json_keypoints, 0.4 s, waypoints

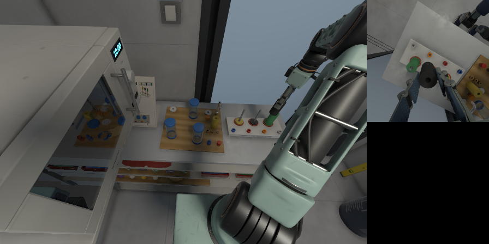R 527 -300 249, 0 1 -100, -71 71 1, 39. Base. Camera -6 139 760, 61 3 -79, 5 -100 0
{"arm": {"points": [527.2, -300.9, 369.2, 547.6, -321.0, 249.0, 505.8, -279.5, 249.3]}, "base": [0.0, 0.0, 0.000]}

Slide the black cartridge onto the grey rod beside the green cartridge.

{"arm": {"points": [562.8, -264.0, 368.6, 581.3, -282.2, 248.5, 543.5, -244.6, 248.8]}, "base": [-0.2, 0.1, 0.000]}
